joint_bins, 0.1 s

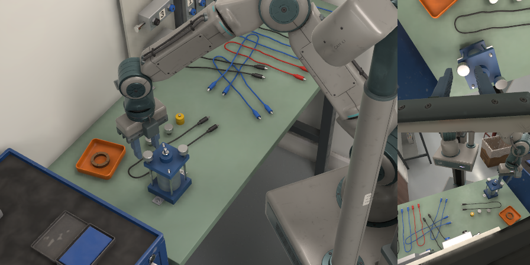R joints -30 37 38 96 -26 57 58, 350 446 162, -1 0 -100, 32 -95 0, 40. Torso joints 514. Base. Camera -678 629 1336, 65 -20 -74, -34 -94 -5

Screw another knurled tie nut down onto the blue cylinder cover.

134 132 131 123 124 131 110 92 128 128 128 128
